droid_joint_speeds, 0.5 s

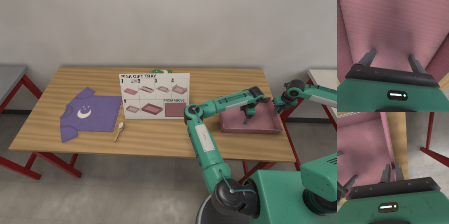R joints 100 37 -99 99 98 -87 61, 597 -161 872, 0 0 -100, -1 -100 0, 15. L joints 86 19 -87 89 86 -91 -20, 600 20 815, 0 -1 -100, -100 0 0, 96. Torso joints 485. Base. Camera -63 437 1777, 58 6 -81, 5 -100 -4

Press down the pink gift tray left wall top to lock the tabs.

[0.01, 0.00, 0.01, 0.00, 0.01, -0.02, 0.00, 0.89, 0.00, 0.00, 0.00, 0.00, 0.00, 0.00, 0.00, 0.13, 0.000, 0.000, 0.000, 0.000]
